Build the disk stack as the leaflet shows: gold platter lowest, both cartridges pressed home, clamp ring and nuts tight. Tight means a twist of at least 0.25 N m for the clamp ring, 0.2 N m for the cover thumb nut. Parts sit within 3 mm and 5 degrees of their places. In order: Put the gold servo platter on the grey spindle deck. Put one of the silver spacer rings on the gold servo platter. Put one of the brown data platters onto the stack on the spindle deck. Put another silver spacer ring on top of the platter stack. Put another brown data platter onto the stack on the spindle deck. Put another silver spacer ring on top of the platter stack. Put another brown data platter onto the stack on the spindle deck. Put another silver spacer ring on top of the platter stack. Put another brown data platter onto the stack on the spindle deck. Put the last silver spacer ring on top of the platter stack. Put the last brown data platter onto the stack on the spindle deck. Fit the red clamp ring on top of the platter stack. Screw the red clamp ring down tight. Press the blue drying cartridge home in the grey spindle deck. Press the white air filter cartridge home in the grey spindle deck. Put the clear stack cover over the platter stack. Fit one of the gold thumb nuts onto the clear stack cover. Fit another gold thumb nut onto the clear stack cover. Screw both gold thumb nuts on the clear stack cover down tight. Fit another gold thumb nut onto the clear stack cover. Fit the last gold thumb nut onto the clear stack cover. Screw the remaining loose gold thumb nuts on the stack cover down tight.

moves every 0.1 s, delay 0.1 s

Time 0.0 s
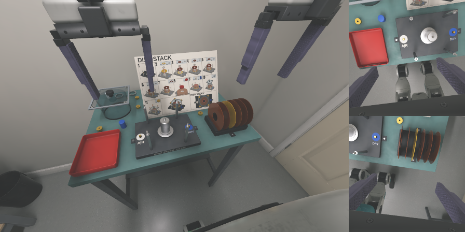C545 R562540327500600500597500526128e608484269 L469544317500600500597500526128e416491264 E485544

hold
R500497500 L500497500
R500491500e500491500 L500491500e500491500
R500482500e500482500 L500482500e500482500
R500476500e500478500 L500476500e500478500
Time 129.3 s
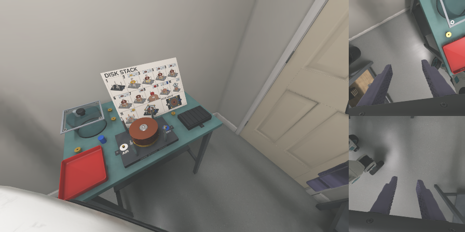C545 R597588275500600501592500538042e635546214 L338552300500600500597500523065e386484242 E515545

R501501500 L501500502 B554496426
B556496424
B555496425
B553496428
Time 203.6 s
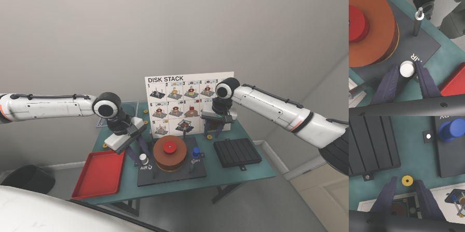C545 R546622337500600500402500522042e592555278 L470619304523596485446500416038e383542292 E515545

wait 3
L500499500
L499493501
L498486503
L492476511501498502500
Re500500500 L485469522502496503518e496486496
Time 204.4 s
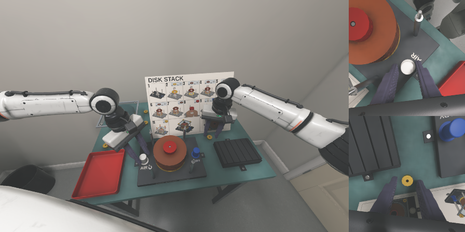C545 R546622337500600500402500522042e592555278 L469614305523596486447500415038e383541292 E515545

L477469534502494504500
L470473543502492506500
L467477547503491507500
L466478548503491507500
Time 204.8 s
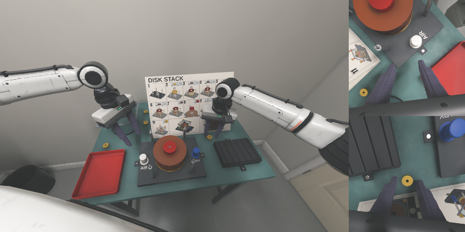C545 R546622337500600500402500522042e592555278 L458601321517598491456499410056e381536290 E515545

L465480549503491507500
L466481550503491507500
L466482549503491508500e511489511
L468484547503492508500
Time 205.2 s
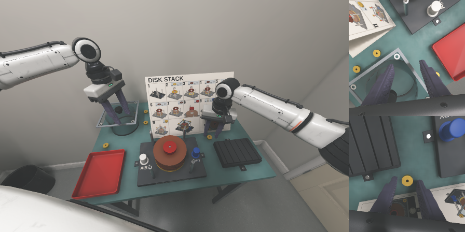C545 R546622337500600500402500522042e593555278 L441592345507600497470499404056e385532293 E515545

L473491540503493506500
L479500530502495505500
L487508518502497503500
L495512508
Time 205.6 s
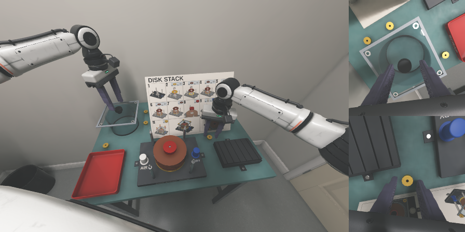C545 R546622337500600500402500522042e592555278 L432590358501600499478500402056e389531297 E515545

L498509502501499501500
hold
L500501500
hold
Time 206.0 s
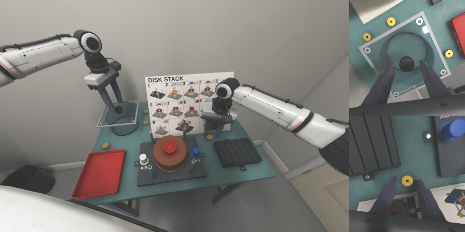C545 R546622337500600500402500522042e592555278 L432593359500600500479500402056e389531297 E515545

L500501500
L500504500
L500508500
L500512500
L500515500
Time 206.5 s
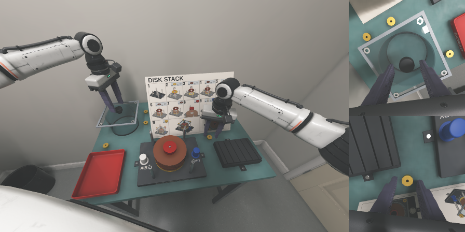C545 R546622337500600500402500522042e592555278 L432595359500600500479500402056e388533297 E515545

L500514500
L500510500500501500500
L500505500
hold
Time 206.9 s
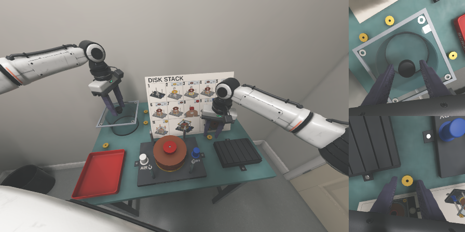C545 R546622337500600500402500522042e592555278 L432600359500600500478500402056e388534297 E515545

hold
L500500500500500500460
L500500500500500500460
L500500500500500500460
L500500500500500500460
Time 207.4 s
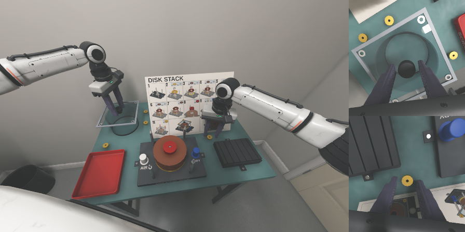C545 R546622337500600500402500522042e592555278 L432600359500600500478500402035e388534297 E515545

L500500500500500500490
L500500500500500500490
L500500500500500500490
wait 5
L500499500
L500495500
L501489499
L504478496
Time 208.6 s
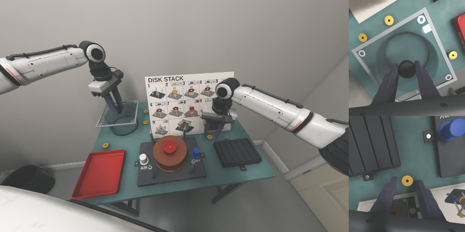C545 R546622337500600500402500522042e593555278 L431599359500600500478500402035e388534297 E515545

L507468491e500487499
L512464483
L516463475
L519465470
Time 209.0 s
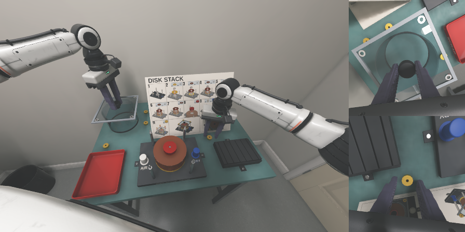C545 R546622337500600500402500522042e592555278 L435587353500600500478500402035e388530296 E515545

L520466469
L521466468
L521467470
L519472474e505486501
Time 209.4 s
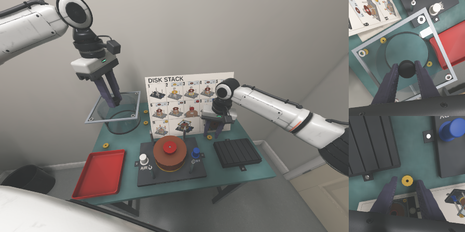C545 R546622337500600500402500522042e592555278 L445570338500600501478501402035e388525295 E515545

L517477480e506487502
L512484487e505492502
L510489493e505495503
L513492493e507493504
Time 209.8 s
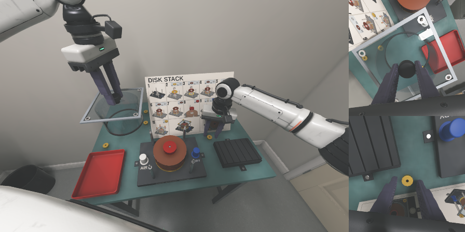C545 R546622337500600500402500522042e592555278 L451562332500600500478500402035e390520296 E515545

L519492491
R500500500 L528494486
L536496481
L541498478
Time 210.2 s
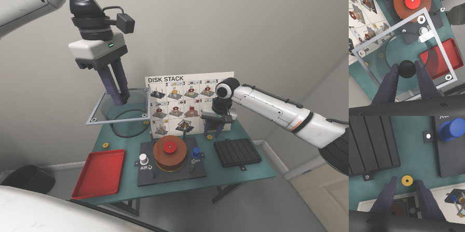C545 R546622337500600500402500522042e592555278 L463560326500600500478500402035e396516300 E515545

L544498477
L545499478e531485513
L544499477
L542499478
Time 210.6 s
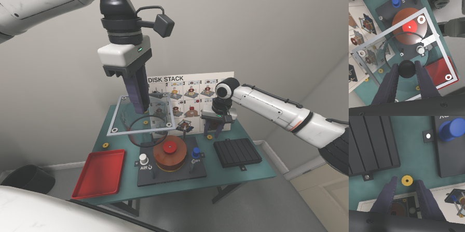C545 R546622337500600500402500522042e592555278 L482560316499600500478500402035e410511306 E515545

L540500480
L531505484
L522511489
L511521494e508504504
